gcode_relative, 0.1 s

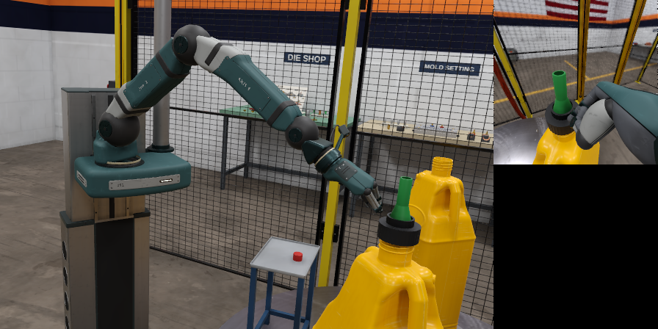R 691 382 1139, 14 63 -76, 98 -21 0, 0, tips 21 44 80, 17 48 124, 6 43 74. Base. Camera 1325 -382 1458, -81 53 -24, 53 85 6

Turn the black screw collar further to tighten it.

G91 G1 X9.5 Y-8.4 Z2.4 A0.1 B-0.1 C-0.9 S0.0
